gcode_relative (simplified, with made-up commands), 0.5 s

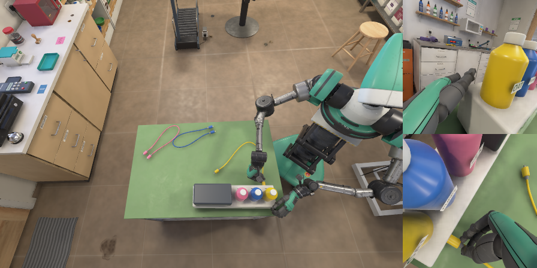R 586 -163 48, -28 63 -73, 53 -53 -66, 1, tips 15 33 126, 28 49 125, 6 49 127, -10 43 57, -22 42 52. L 653 -53 41, 49 -64 -59, -87 -42 -26, 0, tips 64 -96 80, 23 -85 106, 4 -84 111, -13 -79 105, -32 -69 91. Base. Camera 950 -202 1120, -30 -34 -89, -67 74 -6

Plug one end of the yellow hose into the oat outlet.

T1 G91 G1 X-2.2 Y-1.9 Z-0.4 A0.3 B-0.1 C-0.2 S0.0
T1 M100 (thumb) -2.1 -14.9 8.5
T1 M100 (index) 1.9 5.9 3.4
T1 M100 (middle) 1.3 6.5 4.5
T1 M100 (ring) 0.1 -1.3 0.8
T1 M100 (little) -0.1 -0.6 1.3
T2 G91 G1 X9.4 Y8.2 Z0.7
T2 M100 (index) 0.1 2.5 -1.3
